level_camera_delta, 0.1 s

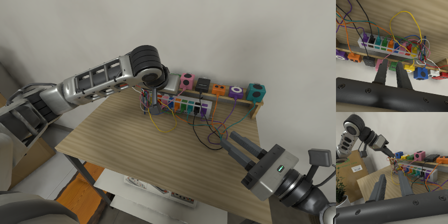R 154 296 223, -59 0 81, 81 0 59, 29. L -4 298 430, 20 77 60, -95 0 32, 21. Base. Head 25 42. Camera 505, 0 67 74, 100 0 0

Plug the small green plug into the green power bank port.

L525511537496500501500 B500500500
